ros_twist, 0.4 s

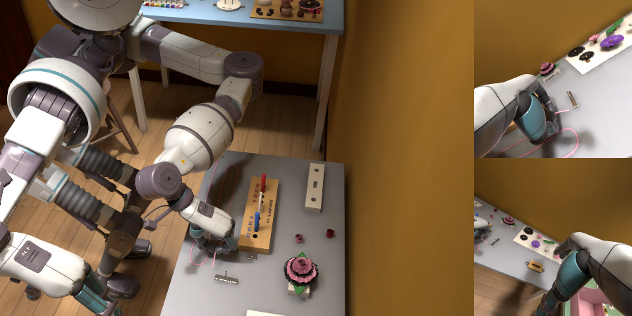R 398 -725 317, 0 0 -100, 99 -11 0, 119, tips 21 -14 152, 30 130 154, 6 130 155. L 559 -393 35, 8 0 -100, -100 -2 -8, 0, tips 24 -49 133, 28 -63 135, 9 -55 80. Camera 724 -1035 988, -13 71 -69, 98 17 0

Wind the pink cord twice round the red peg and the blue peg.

right_twist: {linear: {x: 0.000, y: 0.000, z: 0.000}, angular: {x: 0.00, y: 0.00, z: 0.00}}
right_gripper: {position: 0.119}
right_thumb: {thumb_x: 0.000, thumb_y: 0.000, thumb_z: 0.000}
right_index: {index_x: 0.000, index_y: 0.000, index_z: 0.000}
right_middle: {middle_x: 0.000, middle_y: 0.000, middle_z: 0.000}
left_twist: {linear: {x: 0.000, y: 0.000, z: 0.026}, angular: {x: 0.00, y: 0.00, z: 0.00}}
left_gripper: {position: 0.000}
left_thumb: {thumb_x: 0.000, thumb_y: 0.000, thumb_z: 0.000}
left_index: {index_x: 0.000, index_y: 0.000, index_z: 0.000}
left_middle: {middle_x: 0.000, middle_y: 0.000, middle_z: 0.000}
